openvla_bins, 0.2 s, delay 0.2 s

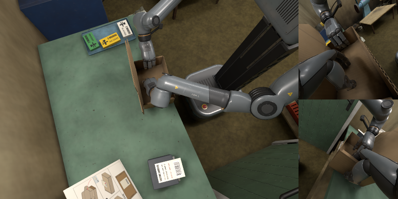R 8 -195 928, 3 40 92, 17 90 -39, 4, tips 17 37 123, 24 57 124, 6 58 125, -14 59 121. L 22 -47 891, 1 30 96, 39 88 -27, 50, tips 17 -13 123, 27 -80 124, 6 -81 124, -16 -81 121. Base. Camera 1657, -1 -29 -96

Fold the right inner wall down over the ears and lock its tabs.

128 127 128 122 129 129 0 128 128 128 128 128 128 128 128 128 128 128 128 128 128 128 128 128 128 138 128 128 128 128 128 128 128 128 128 128 128 128 128 128 128
